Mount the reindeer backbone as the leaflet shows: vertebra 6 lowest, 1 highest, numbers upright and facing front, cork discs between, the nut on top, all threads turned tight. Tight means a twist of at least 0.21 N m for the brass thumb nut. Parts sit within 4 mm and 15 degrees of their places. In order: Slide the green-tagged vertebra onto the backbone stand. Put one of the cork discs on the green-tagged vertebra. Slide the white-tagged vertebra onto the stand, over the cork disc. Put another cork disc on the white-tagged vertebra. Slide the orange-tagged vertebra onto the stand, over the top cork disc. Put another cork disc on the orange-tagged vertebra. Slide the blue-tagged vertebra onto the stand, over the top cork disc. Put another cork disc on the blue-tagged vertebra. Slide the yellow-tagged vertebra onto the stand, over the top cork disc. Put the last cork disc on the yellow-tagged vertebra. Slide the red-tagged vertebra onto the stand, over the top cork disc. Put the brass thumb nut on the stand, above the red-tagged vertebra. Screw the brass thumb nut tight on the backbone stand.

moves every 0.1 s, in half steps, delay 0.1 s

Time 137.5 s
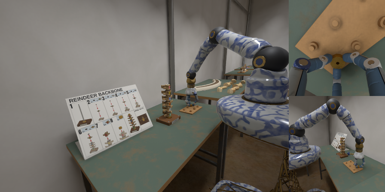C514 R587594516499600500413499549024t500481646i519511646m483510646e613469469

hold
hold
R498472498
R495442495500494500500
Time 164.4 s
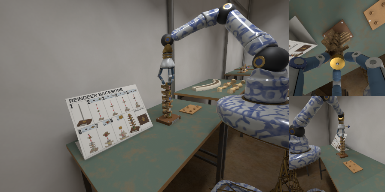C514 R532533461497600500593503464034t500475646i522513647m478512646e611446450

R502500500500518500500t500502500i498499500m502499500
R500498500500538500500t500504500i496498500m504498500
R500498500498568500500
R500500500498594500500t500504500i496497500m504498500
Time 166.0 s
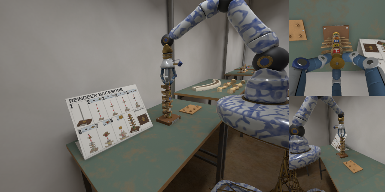C514 R532534461497600500400497498024t500480646i519509646m482509646e601437430

R498498500498606500500
R498498500498608502500
R498498502498608502500
R498498502496606501500
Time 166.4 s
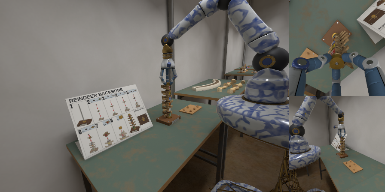C514 R532534461497600500430497571024t500480646i518509646m482509646e599436426

R498498502498608502500
R498498502498608500500e493498491
R498500500498608500500t500510496i488496495m511497496
R498500502498608502500
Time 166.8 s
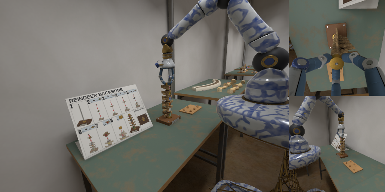C514 R532534461497600500504500600024t500480646i517509646m481508646e597435423

R498498502498608502500
R498500502498608502500
R500500502498606500500i489494495m513496495
R500500502498606500500
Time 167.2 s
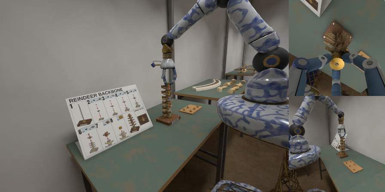C514 R532534461497600500576502565024t500480646i517510646m481509646e594435420

R500500502498608502500
R500500502498608502500
R500500502498608500500
R500500502498600500500
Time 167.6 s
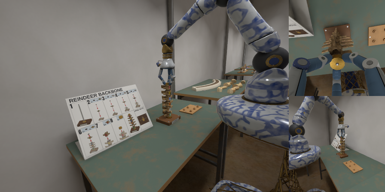C514 R532534461497600500599503489024t500481646i518510647m482510646e592435416

R500500502498562500500
R500500500500520500500
hold
R500500500500500500500
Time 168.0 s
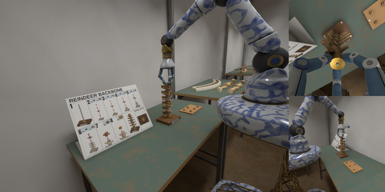C514 R532534461497600500593503462024t500481646i518510647m482511646e591436415

Rt500506497i491495496m509495496
R500498502t500502499i497498499m503498499
R500496502500498502500t500499500i501500500m499500500
R500496500500490502500t500499500i501501500m499501500
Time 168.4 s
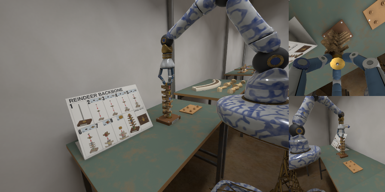C514 R532534461497600500593503463026t500480646i519511647m481511647e591436415

R500498500502474500500t500498500i501501500m499501500
R500500500502440498500t500497500i502501500m499501500
R502500500502408498500m498502500
R502500500502394500500m499501500
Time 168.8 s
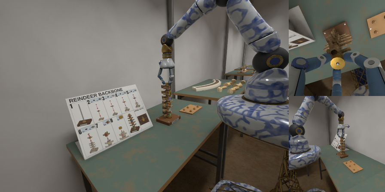C514 R532534461497600500600503505031t500477646i521512647m479512647e592435417

R500500500502392500500
R500500500502392500500t500499500i501501499
R500500500502392500500t500498501
R502500500502392500500m499500500
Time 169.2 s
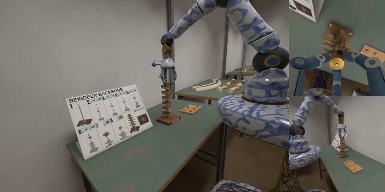C514 R532534461497600500564502577033t500476646i522512646m479513647e595435420

R502500500504392501500
R500500500504392501500
R500500500502392498500e513504522
R500500500502392498500
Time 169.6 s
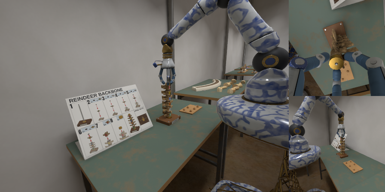C514 R532534461497600501487499599035t500475647i522513646m478513647e597435424

R500500502502390500500
R500498500502392500500
R500498500502392500500
R500500500502392498500
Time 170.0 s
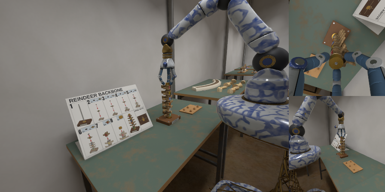C514 R532533461496600500418497557035t500475647i522513646m478513647e600436427

R500500500502392498500
R500500500502392500500
R502500500502392500500
R502500500504392501500
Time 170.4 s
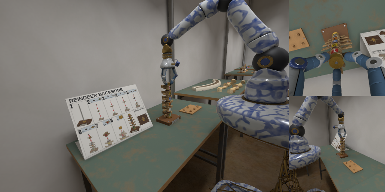C514 R532534461497600500402497479035t500475647i522513646m478513647e602437431

R500500500504392501500
R500500500502392498500
R500500500502392498500
R500500500502392500500e516512529
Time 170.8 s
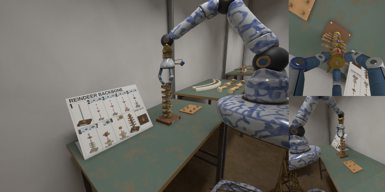C514 R532534461497600500449499414035t500475647i522513646m478513647e604439436

R500500500502392500500
R500500500502392500500
R500500500504392501500
R500500500504392501500
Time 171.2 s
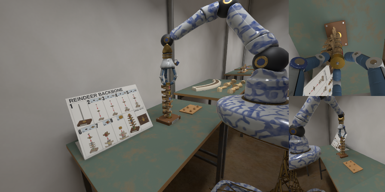C514 R532534461497600500529501404035t500475647i522513646m478513647e607441442

R500500500502392500500
R500500500502392498500
R500500500502400498500
R500500500502438500500
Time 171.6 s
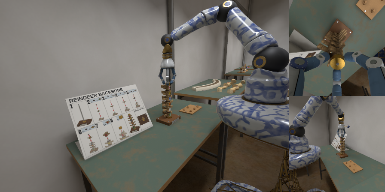C514 R532534461497600500589503454035t500475647i522513646m478513647e610445448

hold
R500500498500498500500
hold
R500500500500502500500t500504500i498499501m503498500
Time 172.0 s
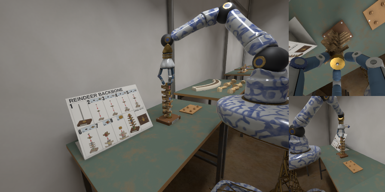C514 R532534461497600501593503463035t500475647i522513646m478513647e610446449

R502500500500516500500t500506500i496498501m505497500
R500500500498536500500t500506500i496498500
R500500500498568502500t500506500i495497500m505497500
R500500500498596502500t500502499i498499499m502499499
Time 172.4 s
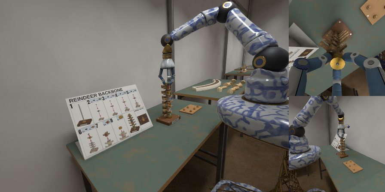C514 R532534461497600500578503437027t500480647i520511647m481511648e609444446

R500498500498606500500t500505498i493496497m507496497
R500498500498608500500t500508496i488494494m511493494
R500498500498608500500t500511495i485493493m513492493e489488478
R500498500496606501500
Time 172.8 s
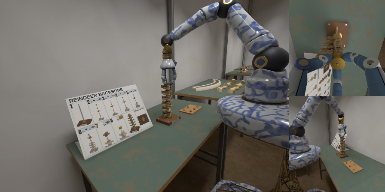C514 R532534461497600501508501400024t500481647i519510647m483511647e607441440

R500498500496606501500m511492494
R500498498498608500500i486494494
R500498498498608500500
R498498500498608500500
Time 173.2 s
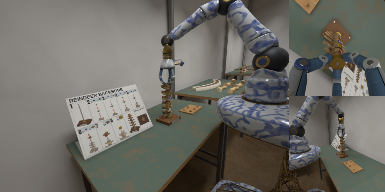C514 R532534461497600500433498426024t500481647i519510647m483510646e604438435

R498498500498606500500
R498498500498606502500
R498498500498608502500
R498498500496608501500
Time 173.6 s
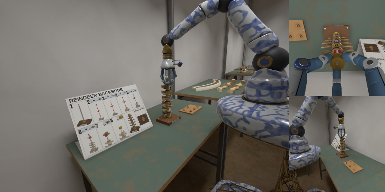C514 R532534461497600500400497498024t500481647i519510647m483510646e601437430

R498498500496608501500
R498498500498608500500
R496498501498608500500
R496498501498608502500
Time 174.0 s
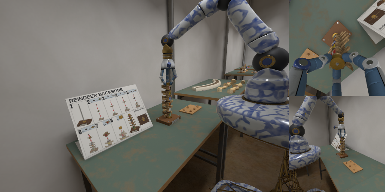C514 R532534461497600500430498572024t500480647i518509647m482509646e598436426

R498498502498608502500i487496494
R498498502498608500500
R498498502498608500500
R498498502498608502500
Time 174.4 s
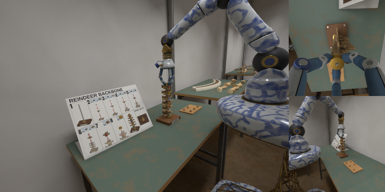C514 R532534460497600500505500600024t500480647i518510647m482509646e596436423

R498500502498606502500
R498500502498606500500
R498498502498608500500
R500498502498608500500
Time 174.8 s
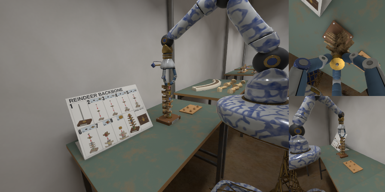C514 R532534460497600500576503565024t500481647i518510647m482510647e594436419

R500500502498608500500e493500491
R500500502498608500500
R500500502498608500500i486496494m511489494
R500500502498602500500
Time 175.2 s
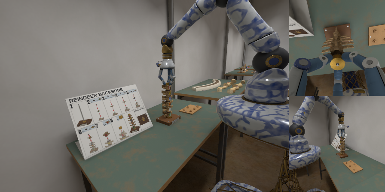C514 R532534461497600500599503489024t500482646i519506646m484514647e592436417

R502498500500564500500t500508496i485502495m508486494
Rt500508496i483504494m509485493
R500500500500496500500i482505494m508484493
Rm509484493
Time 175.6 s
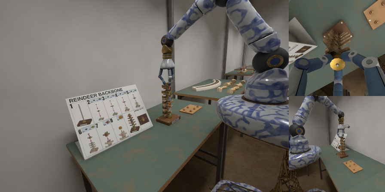C514 R532534461497600500593503464024t500482646i518509646m483513647e591436415

Ri485500494m509485494
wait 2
R500496500t500507497i489497496m509491495
R500492498500500500500t500503499i495500498m503495498
R500492498500492500500t500499500i500501500m500501500
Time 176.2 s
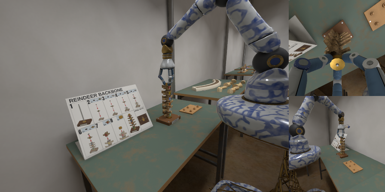C514 R532534461497600500594503465024t500482646i518510647m482512647e591436415

R502494500500476500500t500499500i501501500m499501500
R502498500502444500500t500498500m499502500
R500500500502414500500t500498500i502500500m498502500
R500500500502402500500t500497500i503501500m497502500
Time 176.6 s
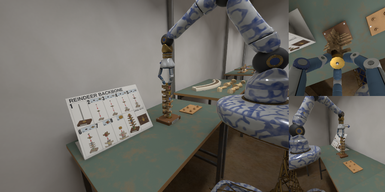C514 R532533461497600500600503496029t500479647i519512647m480513647e593435417

R500500500502400500500i503501499
R502500500502400500500t500497500i501501500m499500500
R502500500502400500500i501500500m500499500
R500500500504400501500
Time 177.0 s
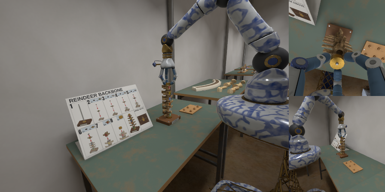C514 R532534461497600500575503566035t500476647i522513647m478514647e595435420

R500498500504400501500m500499500
R500498500502400500500
R500500500502408500500
R500500500502442500500
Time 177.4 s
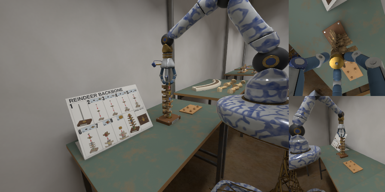C514 R532533461496600500509500600035t500475647i522512647m478513647e597435422

hold
hold
hold
R500504500t500505500i495498500m505496500
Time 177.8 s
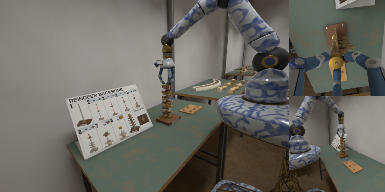C514 R532533461496600500492499600035t500475647i522512647m478513647e597435423

R500506500500504500500
R500504500498518500500t500505500i495497500m505496500
R500502500498532500500t500500499i495497500m501499500
R500500500498540500500t500502500i499499500m502498499
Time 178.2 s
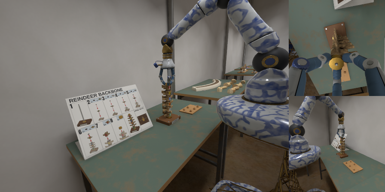C514 R532534461496600500505500600027t500478647i518510647m481512648e596436423

R500500500500542500500t500509496i490495495m511492494
R500500500500542500500t500516493i482490489m521487488
R500500500498542500500t500521489i476487484m526484483
R500498500498542500500t500520490i476488485m524483484
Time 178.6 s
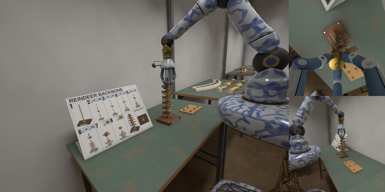C514 R532535461497600500537502593023t500480646i517507646m484512646e595436421

R498498500500542500500i475490486m522482485
R498498500500542500500i474492485m520481485
R498498502500540500500m519479485
R500498500500530500500
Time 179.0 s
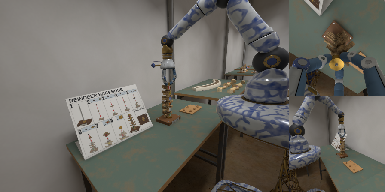C514 R532535461497600500563502577022t500481646i517505645m486515646e594436420

R502496498500520500500i475496487m518475485
R500496498500516500500i474498487
R500498498500514500500m517473485
R500498498500514502500i473499487
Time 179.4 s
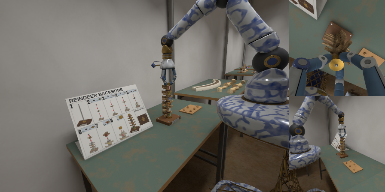C514 R532535461497600500573502568022t500481646i517504645m486515646e594436419

R500496498500514502500i473500486m516472484
R502496498500516500500
R500498498500516500500i473500487m516471484
R500498498498514500500
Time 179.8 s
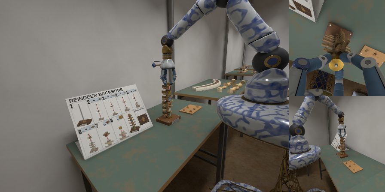C514 R532535461497600500580503560022t500481646i516505645m485515647e593436419

R500498498498514500500i473501487m517470483
R500498498500516500500
R501498496500514500500
R501498496500514500500t501519491i474501487m517470483
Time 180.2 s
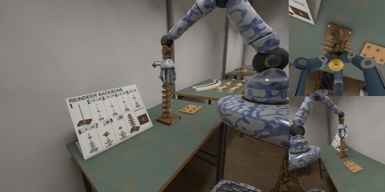C514 R532535461497600500586503551022t500481646i515507645m484514647e593436419

R501498496500516500500
R501498496500516502500
R501498496500514502500
R501498496500514500500
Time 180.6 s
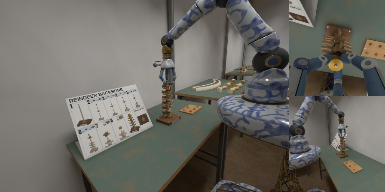C514 R532535461496600500591503542022t500481646i515508645m483513647e593436418

R501498496498516500500t501519490i475501487
R501498496498516500500
R501498494500514500500
R499498494500514500500
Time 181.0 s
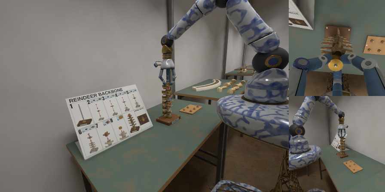C514 R532535461497600500595503532023t500480646i510514644m481511647e592436418

R499498496500516500500i482493489
R496498497500516502500i493486495
R496498497500516502500i498485498m519474483
R496498497500526500500i498484497m521475482
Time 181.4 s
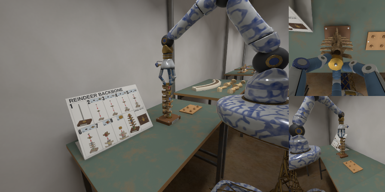C514 R532534461496600500598504521024t500480646i504519643m479499645e592436417

R498498500500538500500t500521489i495479493m524491486
R500500500498542500500i492474490m516509497
R502500500498540500500t500518490i490471488m507516504
R502502500500524500500i490470487m507518504
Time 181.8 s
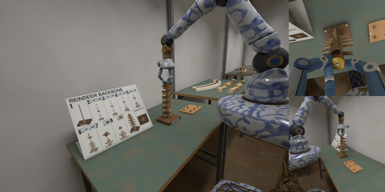C514 R532534460497600500600503492021t500482646i510519645m490487637e591436416

Rt499519489i489468486m509520504
R502504502i489467485m510522503
Ri487468484m510524504
R504502503t500514493i485477488m508517504
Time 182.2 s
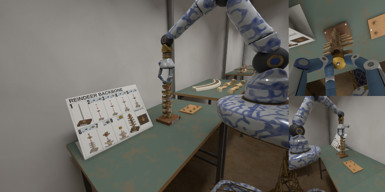C514 R531534460497600500599503488020t500483645i516515646m490489638e591436415

R504498503t500505498i494493497m502503501
R504492503t500499500i498501500m500499500
R504488503t500498500i500501500m499500500
R504486501i501501499m498501499
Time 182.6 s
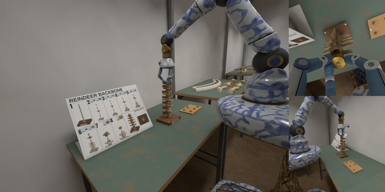C514 R532533461497600500599503488023t500481646i516516647m489488638e592435415

R502492500t500498500i502501500m498502500
Rt500495500i505500500m492513505
Rt500495501i504498501m490515507
Ri504497500m490515507
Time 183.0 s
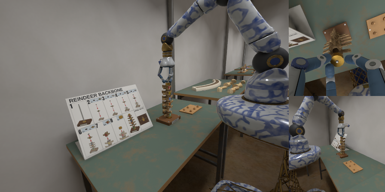C514 R532532461497600500599503489028t500477646i520516647m483497642e592435415

Ri502497500m495513505
Rt500499500m496509503
Ri501499500m499508502
hold
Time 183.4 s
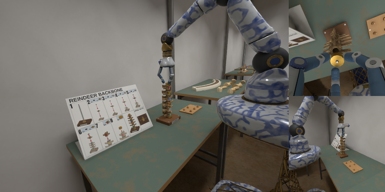C514 R532532461497600500599503489034t500475646i522513647m478510646e592435415

hold
Rm500501500
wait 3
R500500498500498500500
R500500498500490500500
R500498500500474500500
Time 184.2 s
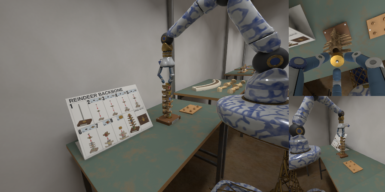C514 R532532461497600500599503490035t500475646i522513647m478513647e592435415

R500498502502440500500
R502500502502408500500
R500500498502394500500
R500500500502392500500e515498519
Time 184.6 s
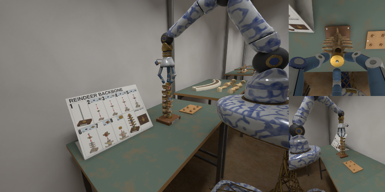C514 R532532461497600500591503541035t500475646i522513647m478513647e594435417

R500500500502392500500
R502500500502392500500
R500500500504392501500
R500500500504400501500
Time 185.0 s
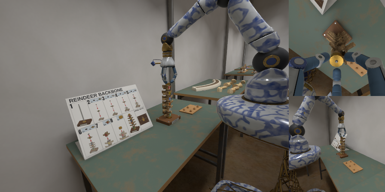C514 R532532461497600500531501595035t500475646i522513647m478513647e596435421

R500506500502438500500
R500512500
R500510500
hold
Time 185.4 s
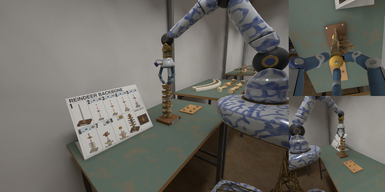C514 R532533461496600500494499600035t500475646i522513647m478513647e597435422

hold
hold
R500502500498500498500t500504500i496497500m505497500
R500504500499502496500
